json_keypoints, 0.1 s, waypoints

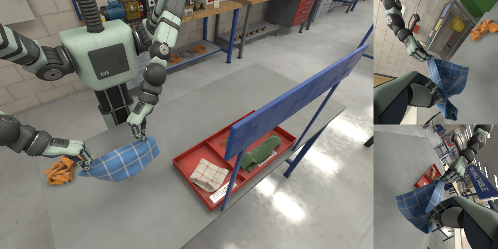R 498 -241 290, 22 -1 -98, 21 98 3, 0, tips 14 42 104, 19 53 105, 4 49 106, -10 45 102. L 491 -47 290, 22 -1 -98, -21 98 -6, 0, tips 13 -36 104, 16 -49 105, 4 -46 106, -10 -41 103. Base. Camera 922 -155 770, -58 39 -72, 57 82 -1
{"right": {"points": [472.3, -238.8, 407.1, 496.4, -250.3, 289.7, 500.5, -230.8, 290.3], "thumb": [14.1, 42.0, 104.0], "index": [18.6, 53.3, 104.8], "middle": [3.8, 48.6, 106.3], "ring": [-10.2, 45.2, 102.2]}, "left": {"points": [464.6, -44.8, 406.7, 488.9, -36.8, 289.0, 493.1, -56.3, 290.3], "thumb": [12.7, -36.0, 104.3], "index": [15.8, -49.4, 104.8], "middle": [4.0, -46.1, 105.9], "ring": [-10.3, -40.9, 102.5]}, "base": [0.0, 0.0, 0.000]}

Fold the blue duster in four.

{"right": {"points": [482.0, -237.3, 404.0, 504.8, -248.4, 286.3, 508.8, -228.8, 286.9], "thumb": [16.5, 67.6, 90.5], "index": [17.3, 39.9, 100.1], "middle": [3.9, 37.4, 101.5], "ring": [-10.3, 45.8, 102.2]}, "left": {"points": [474.6, -42.6, 403.3, 497.4, -34.7, 285.4, 501.5, -54.2, 286.5], "thumb": [16.3, -63.6, 89.6], "index": [16.4, -34.4, 98.5], "middle": [4.0, -35.4, 100.9], "ring": [-10.5, -41.6, 102.5]}, "base": [0.0, -0.1, 0.000]}
